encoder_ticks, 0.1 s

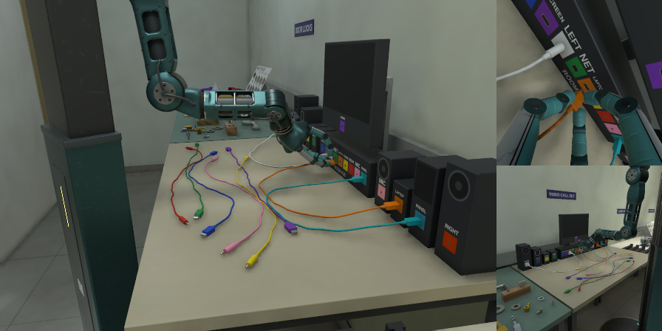R joints 35 -2 90 41 -67 28, 482 -191 908, 70 -40 -59, -17 -90 40, 18, tips 0 -16 155, 14 8 153, -17 10 156. Torso joints 824. Base. Camera -306 -849 1210, 58 75 -30, 79 -62 -3
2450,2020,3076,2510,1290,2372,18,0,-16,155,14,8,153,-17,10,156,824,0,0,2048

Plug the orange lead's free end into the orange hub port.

2447,2035,3061,2509,1292,2366,3,0,-11,154,14,8,153,-12,6,154,824,0,0,2048
